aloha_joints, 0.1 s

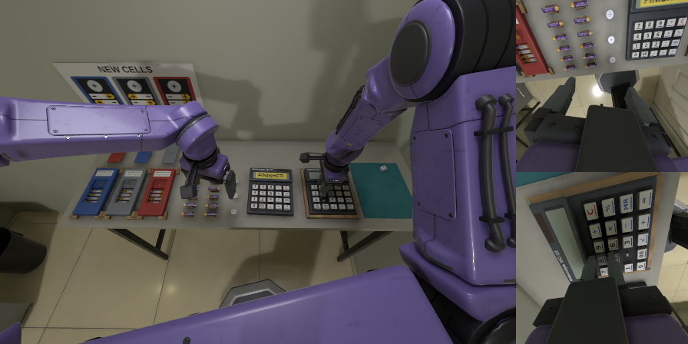R joints 137 -1 -11 118 29 -25 81, 423 -306 43, 0 0 -100, -98 22 0, 23. L joints 125 24 61 113 93 80 -158, 408 44 182, 0 0 -100, -50 -87 0, 94. Torso joints 746. Base. Camera 120 -15 649, 55 -12 -83, -21 -98 0
[2.178, 0.426, 1.068, 1.974, 1.627, 1.398, -2.750, 1.00, 2.397, -0.021, -0.187, 2.062, 0.502, -0.431, 1.408, 0.24, 0.746, 0.000, 0.000, 0.000]

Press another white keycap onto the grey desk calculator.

[2.178, 0.426, 1.068, 1.974, 1.627, 1.398, -2.750, 1.00, 2.403, -0.025, -0.190, 2.058, 0.504, -0.442, 1.413, 0.24, 0.746, 0.000, 0.000, 0.000]
